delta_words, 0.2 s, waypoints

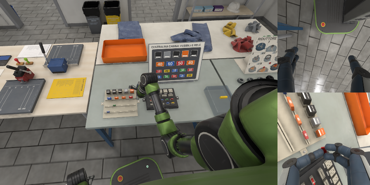R -5 753 521, -20 78 59, 24 -54 81, 0, tips 0 -9 130, 12 11 132, -12 6 130. L -272 935 -69, -3 100 3, 24 4 -97, 126, tips 0 75 145, 12 -74 147, -12 -74 147. Base. Head -21 56. Camera 1655, 0 83 56, 100 0 0

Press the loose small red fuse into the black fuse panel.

R left 12 down 4 near 7 tipnear 4 cw 13 tipleft 2 close 1t500504498i500494497m500500500 L right 0 tipaway 0 E500500
